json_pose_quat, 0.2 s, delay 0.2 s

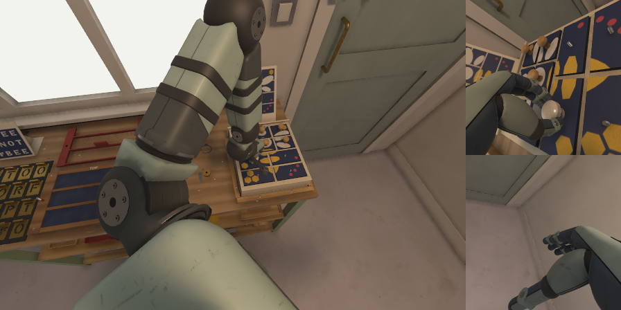R 430 -358 358, 0 0 -100, 100 0 0, 81, tips 13 -10 103, 18 89 104, 3 90 105, -11 90 102. L 409 262 102, 0 0 -100, -97 -25 0, 22, tips 13 -22 104, 19 -56 105, 5 -57 105, -8 -36 47. Base. Head 47 58. Camera 101 49 716, 36 38 -85, 73 -69 0
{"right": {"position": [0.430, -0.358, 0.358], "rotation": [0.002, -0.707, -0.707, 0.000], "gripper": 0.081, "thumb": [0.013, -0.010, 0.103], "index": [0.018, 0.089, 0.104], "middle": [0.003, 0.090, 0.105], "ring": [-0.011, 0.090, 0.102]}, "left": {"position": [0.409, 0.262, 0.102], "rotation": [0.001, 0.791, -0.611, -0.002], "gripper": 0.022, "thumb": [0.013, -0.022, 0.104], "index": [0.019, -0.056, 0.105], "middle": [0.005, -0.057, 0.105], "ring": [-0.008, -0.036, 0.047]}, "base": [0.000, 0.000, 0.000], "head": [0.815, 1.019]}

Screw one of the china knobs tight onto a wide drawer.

{"right": {"position": [0.430, -0.357, 0.359], "rotation": [0.001, -0.707, -0.707, 0.000]}, "left": {"position": [0.408, 0.264, 0.101], "rotation": [-0.003, 0.515, -0.857, -0.007], "gripper": 0.008, "thumb": [0.012, -0.032, 0.102], "index": [0.019, -0.052, 0.104], "middle": [0.005, -0.052, 0.104]}, "head": [0.814, 1.018]}
